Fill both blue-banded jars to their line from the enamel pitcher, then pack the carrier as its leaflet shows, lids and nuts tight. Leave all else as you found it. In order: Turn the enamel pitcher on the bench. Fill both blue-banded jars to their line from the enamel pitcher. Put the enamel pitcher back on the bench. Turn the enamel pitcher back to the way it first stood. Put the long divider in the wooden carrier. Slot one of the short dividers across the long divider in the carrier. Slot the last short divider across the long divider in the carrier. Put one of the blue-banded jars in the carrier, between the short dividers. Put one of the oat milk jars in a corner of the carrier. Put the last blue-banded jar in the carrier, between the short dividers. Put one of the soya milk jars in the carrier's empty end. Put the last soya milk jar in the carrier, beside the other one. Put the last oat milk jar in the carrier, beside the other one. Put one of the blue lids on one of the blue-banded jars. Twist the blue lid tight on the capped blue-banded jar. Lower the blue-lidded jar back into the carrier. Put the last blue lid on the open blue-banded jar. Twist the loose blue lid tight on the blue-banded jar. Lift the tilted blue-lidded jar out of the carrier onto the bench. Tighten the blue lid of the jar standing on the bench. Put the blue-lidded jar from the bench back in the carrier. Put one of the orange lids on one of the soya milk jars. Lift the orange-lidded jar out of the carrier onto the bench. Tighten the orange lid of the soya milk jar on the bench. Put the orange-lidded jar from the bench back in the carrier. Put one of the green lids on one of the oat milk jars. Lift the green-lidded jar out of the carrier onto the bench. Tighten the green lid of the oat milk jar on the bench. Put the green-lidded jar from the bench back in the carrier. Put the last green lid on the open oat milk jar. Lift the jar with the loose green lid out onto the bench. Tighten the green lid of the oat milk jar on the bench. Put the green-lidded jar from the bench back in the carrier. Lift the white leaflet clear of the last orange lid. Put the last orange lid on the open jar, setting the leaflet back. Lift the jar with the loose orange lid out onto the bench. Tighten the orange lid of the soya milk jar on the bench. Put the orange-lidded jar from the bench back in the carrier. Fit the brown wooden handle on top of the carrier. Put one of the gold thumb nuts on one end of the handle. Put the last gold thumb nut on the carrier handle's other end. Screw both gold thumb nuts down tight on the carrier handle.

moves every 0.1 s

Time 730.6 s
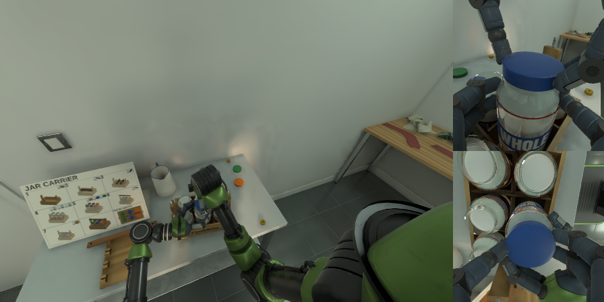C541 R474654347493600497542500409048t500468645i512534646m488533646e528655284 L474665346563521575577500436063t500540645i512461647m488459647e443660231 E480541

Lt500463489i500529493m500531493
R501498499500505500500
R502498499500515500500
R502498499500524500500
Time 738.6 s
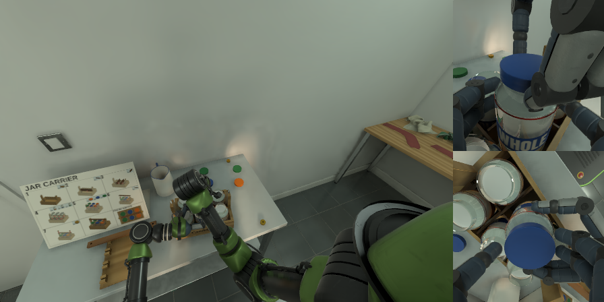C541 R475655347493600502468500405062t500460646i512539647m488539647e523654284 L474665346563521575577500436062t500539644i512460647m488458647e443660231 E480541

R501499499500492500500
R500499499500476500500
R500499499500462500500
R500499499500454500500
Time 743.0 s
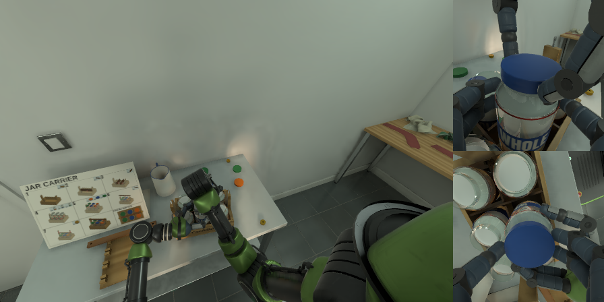C541 R474655347493600500502500400051t500466646i512534647m488534647e526655283 L474665346563521575577500436062t500539645i512461646m488459646e443660231 E480541

Rt500536485i500472491m500472491
Rt500533486
R501499499500500500500t500534486i500470491m500470491
Rt500533487
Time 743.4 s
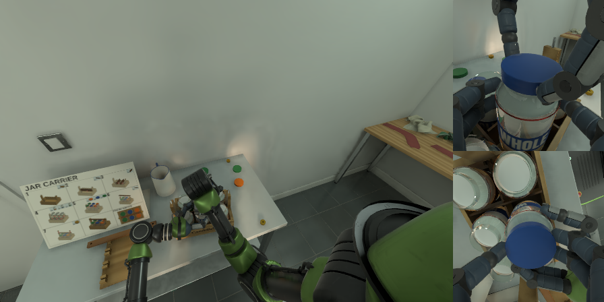C541 R474655347493600500502500400048t500469644i512534646m488533646e526655283 L474665346563521575577500436062t500540645i512461646m488459646e443660231 E480541

R501499499500504500500
R501499498500512500500
R501499498500519500500
R501499499500524500500
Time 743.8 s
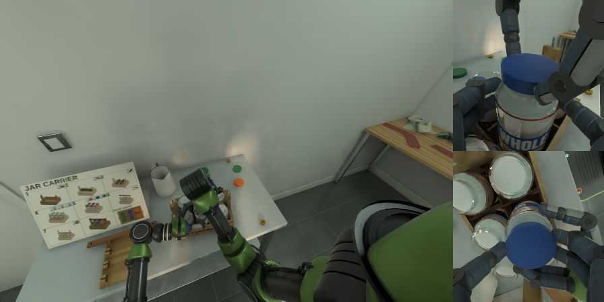C541 R475655347493600500492499400048t500469644i512534646m488533647e525655283 L474665346563521574576500435062t500540645i512461646m488459646e443660231 E480541

R500499499501526500500
R500499499501527500500
R500499499501523500500
Ri500474492m500468490
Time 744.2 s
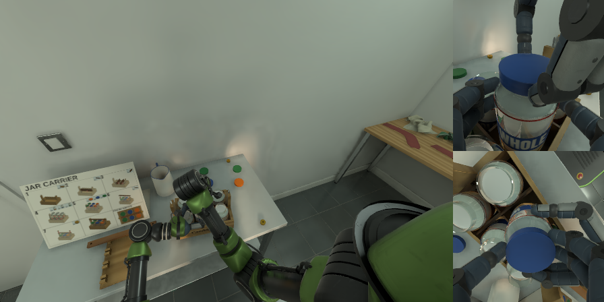C541 R475655347494600502465500406047t500469644i512530646m488535647e523654284 L473665346564521574576499435062t500538645i512460646m488458647e443660232 E480541

hold
Ri500476493
hold
hold
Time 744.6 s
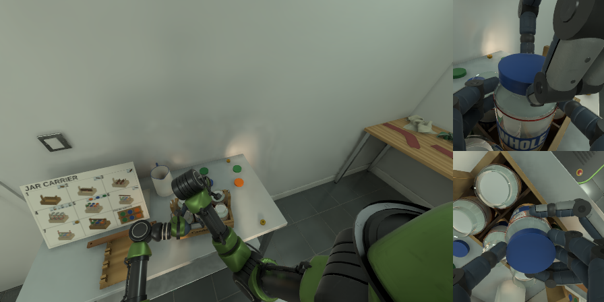C541 R475655347494600502461500408047t500469644i512530646m488535647e522653284 L473665346564521574576499435062t500538645i512460646m488458647e443660232 E480541

R499499500500501501500
R499499500500499501500 Lt500475494i500524495m500526494
Lt500491499i500508499m500509499
Lt500501500i500499500m500499500
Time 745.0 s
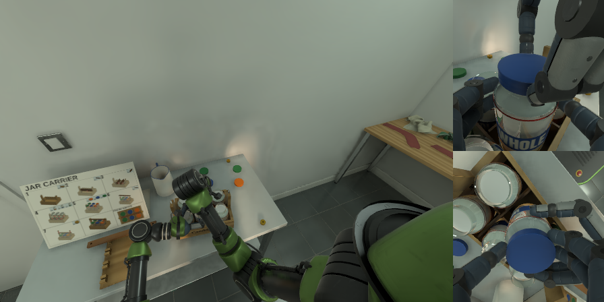C541 R475655347493600502463499407046t500469644i512530646m488535647e522654284 L473665346564521574576499435063t500538645i512459646m488457647e443660232 E480541

R499499499501501500500 Lt500503500i500499500m500499500
Lt500504500i500498500m500499500
Lt500505500i500498500m500498500
Lt500510500i500493500m500494500
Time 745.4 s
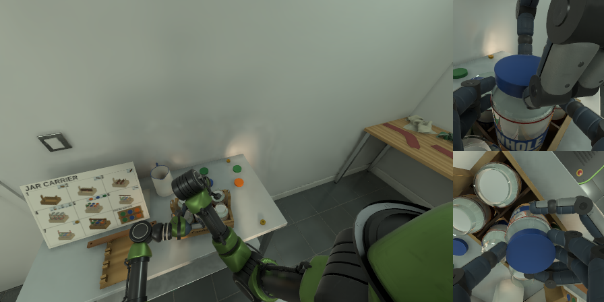C541 R475655347493600503463500407046t500469644i512530646m488535647e522654284 L474665346563521575577500436071t500542645i512455646m488453647e443660232 E480541

Lt500508501i500493500m500493500
Li500495500m500495500
Li500499500m500501500
L500499498t500503500i500499500m500502500
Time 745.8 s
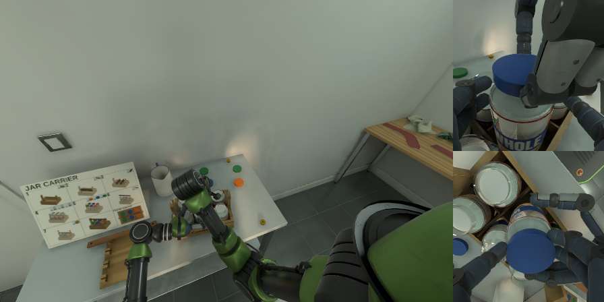C541 R475655347493600503463500407046t500469644i512530646m488535647e522654284 L474665346563521575577500436084t500550646i512449646m488447647e443660231 E480541

L494497491
R501500500 L487495483
R501509500500501500500 L480493475
R501520500500502500500 L476491470
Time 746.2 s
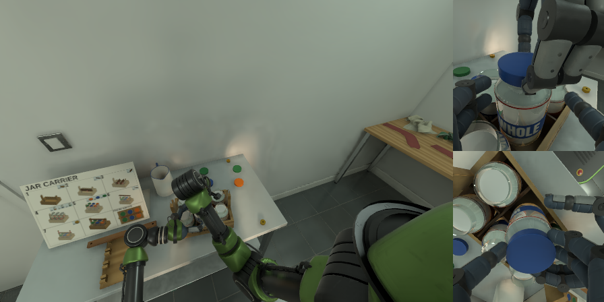C541 R475655347493600503462500407046t500469644i512530646m488535647e522654284 L470664342563521575577500436086t500552645i512449647m488449647e444661228 E480541

R501530500500501500500 L477492471
R501538501500500500500i500474493m500468492 L480494476
R501535503500499500500 L488496487
R500521502t500521493i500483496m500475494
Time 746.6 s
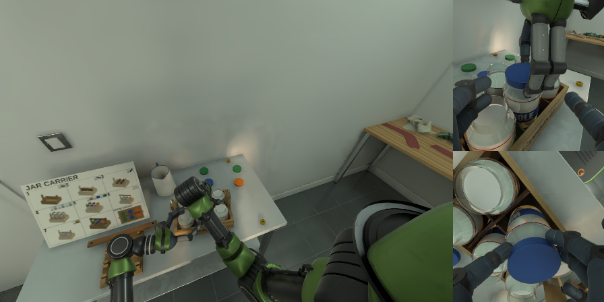C541 R475666347494600501462499407041t500474643i512528645m488536647e526656281 L463661333563521575577500436086t500552645i512449646m488449647e445661223 E480541

R500509500t500507498i500494499m500491498
Rt500499500i500501500m500501500
Rt500498500i500502500m500502500
R500499500t500498500i500503500m500502500
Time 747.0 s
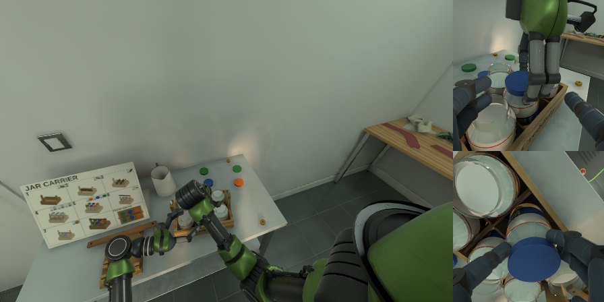C541 R475669347493600502462499407045t500471643i512529645m488539648e527656280 L462661332563521575577500436086t500552645i512449646m488449647e445661222 E480541

Rt500497500i500505500m500503499 L500500500
Rt500489501i500510501m500506499
Rt500487502
Rt500487502i500507501m500501500
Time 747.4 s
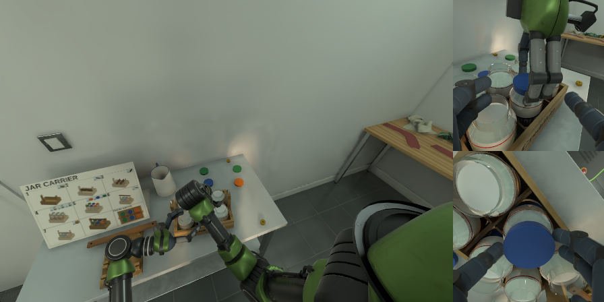C541 R475669347493600503462500407062t500462644i512537646m488544647e528656280 L462661332563521575577500436086t500552645i512449646m488449647e445661222 E480541

Rt500494501m500497500
R501498499t500500501m500496500
R501491499t500502500
R501483499t500502500
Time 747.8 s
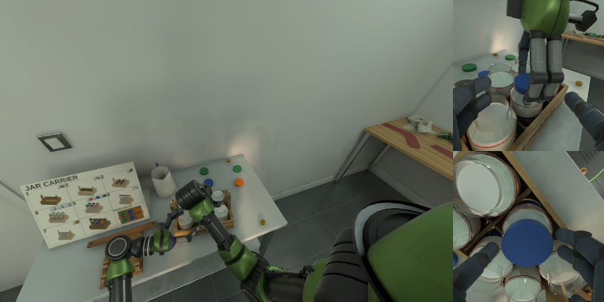C541 R475668347493600502462500407067t500457646i512540646m488541647e528656280 L462661333563521575577500436086t500552645i512449646m488449647e445661222 E480541

R500478499
R500478499t500501500
R500485499
hold
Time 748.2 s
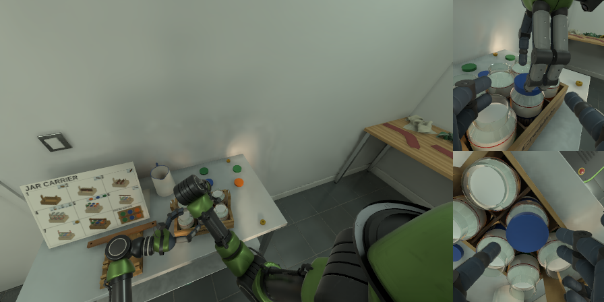C541 R475661347493600503462500407065t500458646i512540646m488541647e525655282 L462661333563521575577500436086t500552645i512449646m488449647e445661222 E480541

hold
R501499499
hold
R501499501500501501500t500496500i500505500m500504500
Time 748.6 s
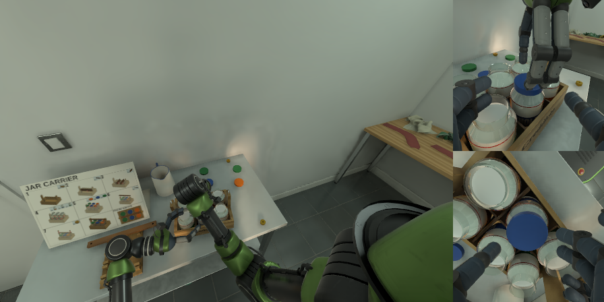C541 R475661347493600503462500407065t500458646i512540646m488541647e525655282 L462661332563521575577500436086t500552645i512449646m488449647e445661222 E480541

R503497510501507505500
R505496521503514509500t500496500
R505495535504524516500
R504495544504531521500
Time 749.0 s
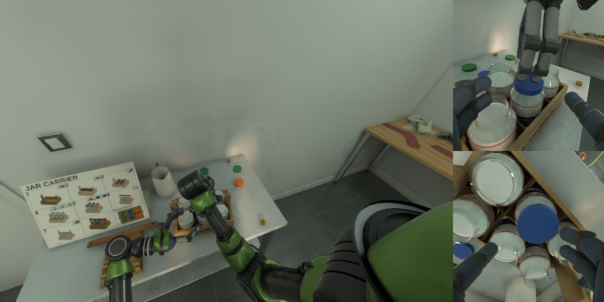C541 R475660353485599506450498413073t500454646i512545647m488544647e525654285 L462661333563521575577500436086t500552645i512449646m488449647e445661222 E480541

R501497549503536524500
R498499548502538525500
R495502546501538525500
R493504543500539525500
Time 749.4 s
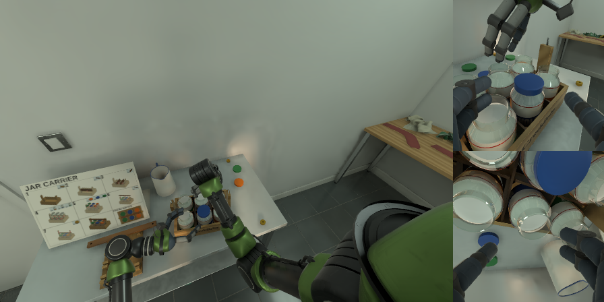C541 R474660370463590520421480442074t500454646i512545646m488545647e525652291 L462661332563521575577500436086t500552645i512449646m488449647e445661222 E480541

R492506540498539525500
R492507538496539524500
R493509535495539524500
R493509532494539523500
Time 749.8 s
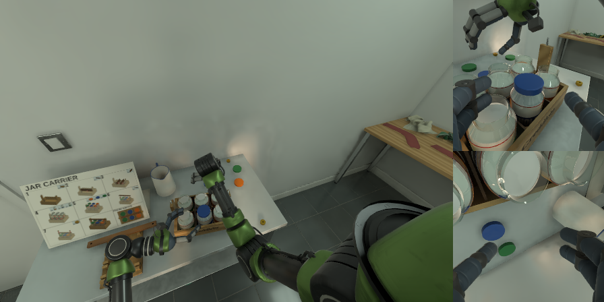C541 R471662385451579537413454483074t500454646i512545646m488545647e525650297 L462661332563521575577500436086t500552645i512449646m488449647e445661222 E480541

R494511528492539523500
R495511525491539522500
R497513522490539521500
R498513520489540520500
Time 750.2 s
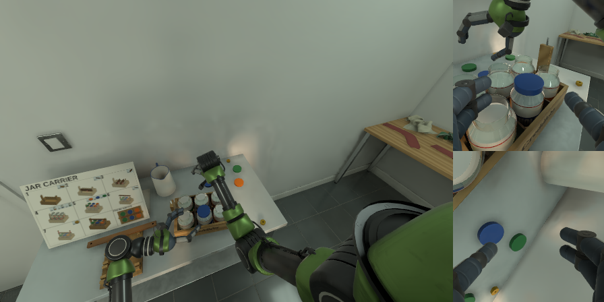C541 R469666394453571553430434526074t500454646i512545646m488545647e524648301 L462661332563521575577500436086t500552645i512449646m488449647e445661222 E480541

R500513518488540520500
R501513515487540519500
R502513513487540519500
R502513512486540518500
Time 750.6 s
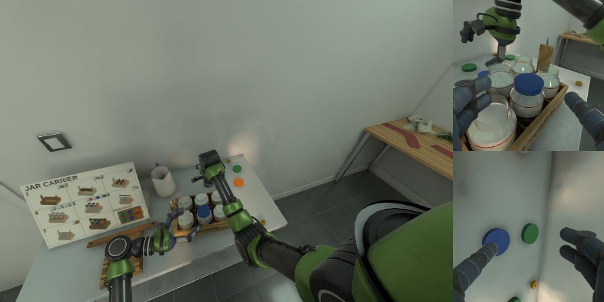C541 R469671400464570562468428562074t500454646i512545646m488545647e524645305 L462661332563521575577500436086t500552645i512449646m488449647e445661222 E480541

R503513510486540517500
R504512508485540516500
R504511507485540516500
R505511506484540515500
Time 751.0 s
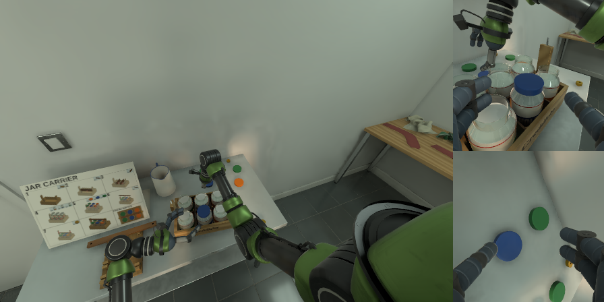C541 R470676404481575563515439578074t500454646i512545646m488545647e523643308 L462661332563521575577500436086t500552645i512449646m488449647e445661222 E480541

R504510505484541515500
R504510505483541514500
R504510504483541513500
R504509505483540512500
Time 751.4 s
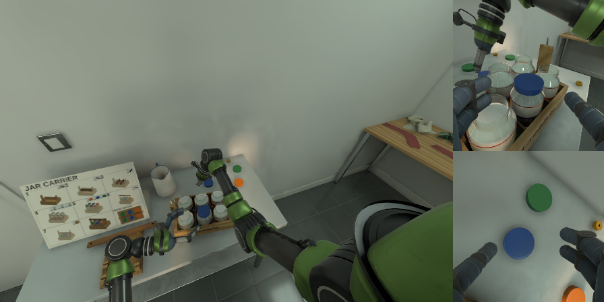C541 R472680406496585553561460569074t500454646i512545646m488545647e523640313 L462661332563521575577500436086t500552645i512449646m488449647e445661222 E480541

R504509504482540512500
R504508505482540512500
R504507505481540511500
R503506505481540510500
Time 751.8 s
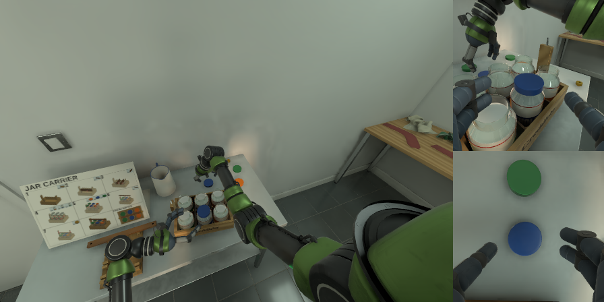C541 R473683407504594532591483538074t500454646i512545646m488545647e523636318 L462661332563521575577500436086t500552645i512449646m488449647e445661222 E480541

R502506505480539510500
R502506504480538510500
R502505503483533508500
R501504502487525506500
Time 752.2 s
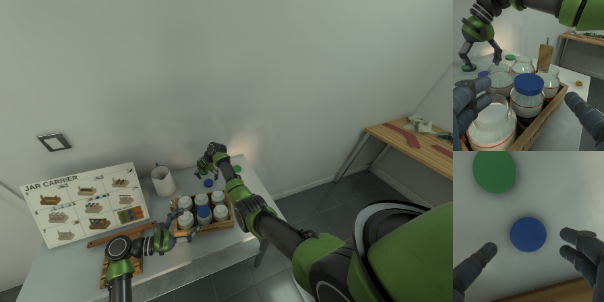C541 R473686409503600507600497496074t500454646i512545646m488545647e523631324 L462661332563521575577500436086t500552645i512449646m488449647e445661222 E480541

R501501501492515504500
hold
hold
hold
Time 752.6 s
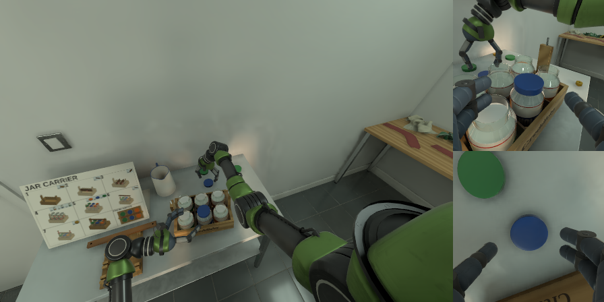C541 R473686409500600500598500483074t500454646i512545646m488545647e523629325 L462661332563521575577500436086t500552645i512449646m488449647e445661222 E480541

R500507498501500500500
R500514497i500499500
R500520497t500504500i500497500m500497500
R500519498t500502500i500498500m500498500
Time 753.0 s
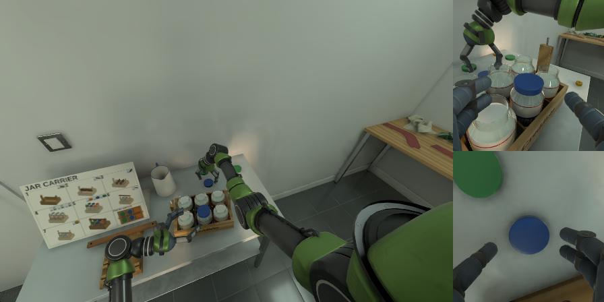C541 R473690409500600500598500483073t500455646i512544646m488544647e523630325 L462661332563521575577500436086t500552645i512449646m488449647e445661222 E480541

R501519499t500504500i500497500m500496500
R501516499t500500499i500499500m500499500
R501511499t500499500m500501500
Rt500499500i500501500m500501500
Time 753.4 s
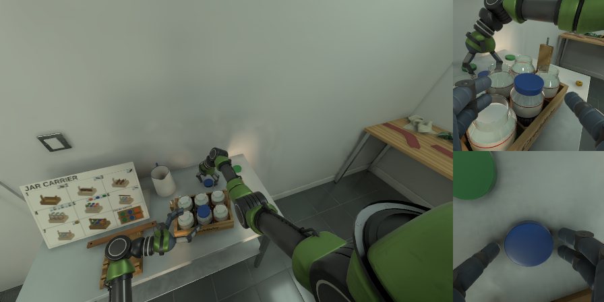C541 R474696409500600500598500483068t500457645i512542646m488542647e523629325 L462661332563521575577500436086t500552645i512449646m488449647e445661222 E480541

hold
Rt500504500i500496500m500496500
Rt500512500i500488500m500488500
Rt500512500i500488500
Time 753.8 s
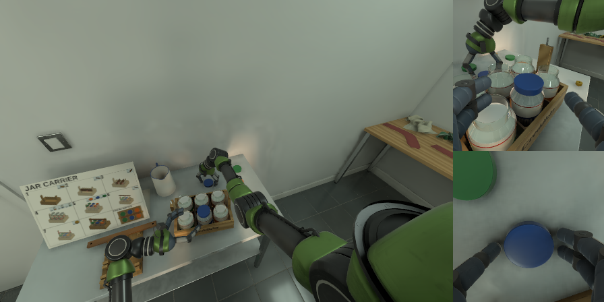C541 R474696409500600500598500483062t500460646i512539647m488540647e523629326 L462661332563521575577500436086t500552645i512449646m488449647e445661222 E480541

Rt500512500i500488500m500488500
Rt500501500i500499500m500499500
Rt500505498i500497499m500497499
Rt500510498i500493499m500494499
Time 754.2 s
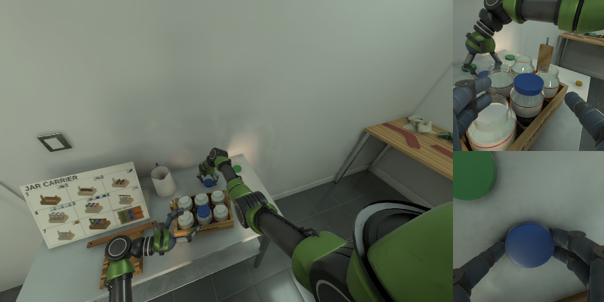C541 R473696409500600500598500483053t500465646i512534647m488535647e523629326 L462661332563521575577500436086t500552645i512449646m488449647e445661222 E480541

Rt500511498i500492499m500493499
Rt500511498i500490499m500491499
Rt500511498
hold
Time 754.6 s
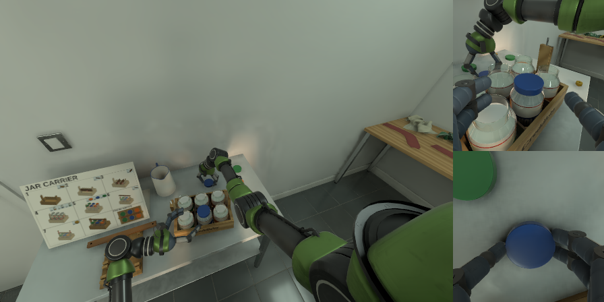C541 R473696409500600500598500483051t500466645i512534647m488534646e523629326 L462661332563521575577500436086t500552645i512449646m488449647e445661222 E480541

hold
R500491498 L506497510498493503500
R500481497500499500500 L511494522496484505500
R499469489501496500500 L516492534492473507500
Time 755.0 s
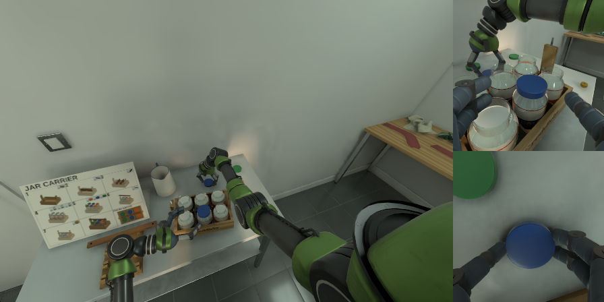C541 R474694408500600500599500483051t500466645i512534647m488534646e523630325 L464661335557525579581501441086t500552645i512449646m488449647e446661221 E480541

R498462479501492500500 L516490538490466506500
R496456466501487500500 L511490532490466503500
R495451460501484500500 L505491522494471501500
R495447455500482500500 L500495511497481500500
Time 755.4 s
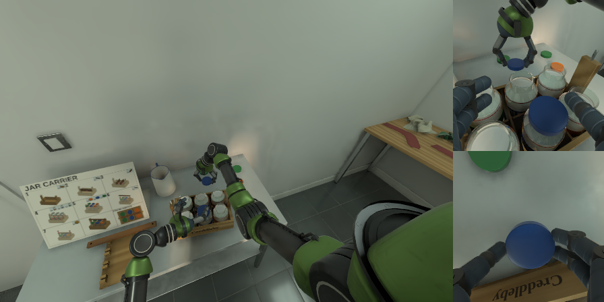C541 R472680399500600502600501496051t500466645i512534647m488534647e524636318 L467658347523536590597500475086t500552645i512449646m488449647e445661218 E480541

R494447453500481500500
R494451449500481500500
R495458446500481500500
R496471441500481499500
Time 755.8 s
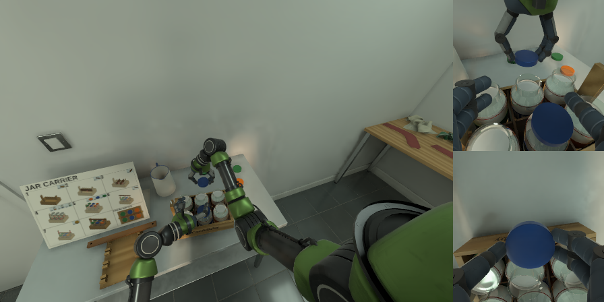C541 R470663383499600503598501517051t500466645i512534647m488534647e524641312 L466658349516537591599500483086t500552645i512449646m488449647e446661218 E480541

R497485442499483498500
R498500455498487498500
R499510474
R500511489
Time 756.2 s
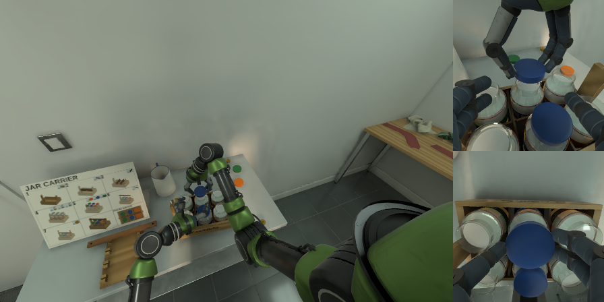C541 R469661367500600503594499533051t500466645i512534647m488534646e524646305 L466658349516537592599500483086t500552645i512449646m488449647e445661218 E480541

R500507496499499500500
hold
hold
hold
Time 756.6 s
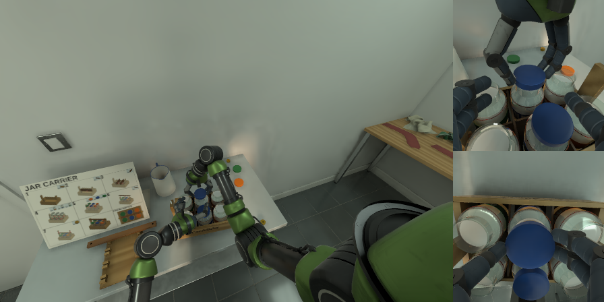C541 R469663366500600502594499534051t500466645i512534647m488534647e524646304 L466658349516537591599500483086t500552645i512449646m488449647e445661218 E480541

hold
hold
R501503500
R501506501501500501500
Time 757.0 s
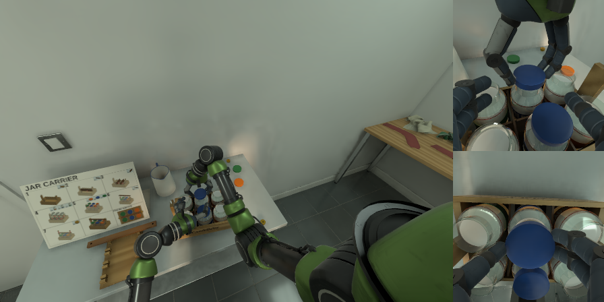C541 R469663366500600502594499534051t500466645i512534647m488534647e524646304 L466658349516537592599500483086t500552645i512449646m488449647e446661218 E480541

R501509500
R501509500
R500508499
R500507499
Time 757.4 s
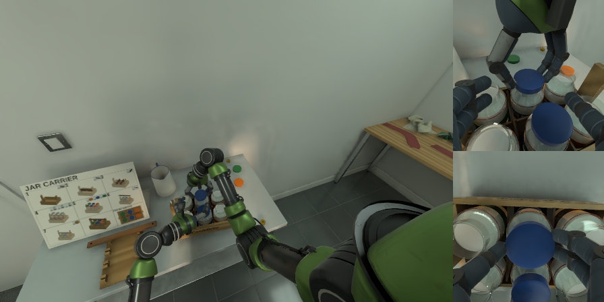C541 R469666367499600503594500534051t500466645i512534647m488534647e525647303 L466658349516537592599500483086t500552645i512449646m488449647e445661218 E480541

R500505499
hold
hold
hold
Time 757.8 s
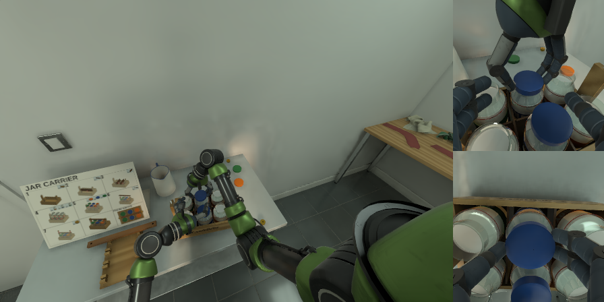C541 R469667367499600503594500534051t500467645i512534647m488534646e525647303 L466658349516537592599500483086t500552645i512449646m488449647e445661218 E480541

hold
hold
hold
hold
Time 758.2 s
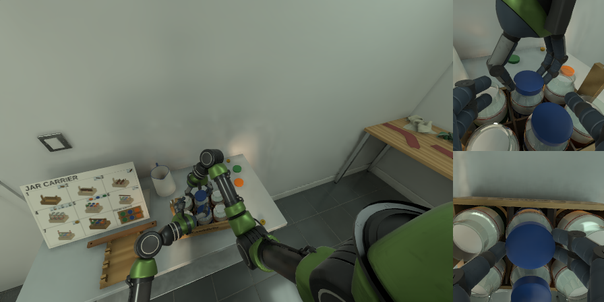C541 R469667367499600503594500534051t500467645i512534647m488534646e525647303 L466658349516537592599500483086t500552645i512449646m488449647e445661218 E480541

Rt500513497i500488497m500489498
Rt500524493i500479495m500480496
R501501499500501500500t500534487i500471491m500472492
R501501499500513500500t500534487
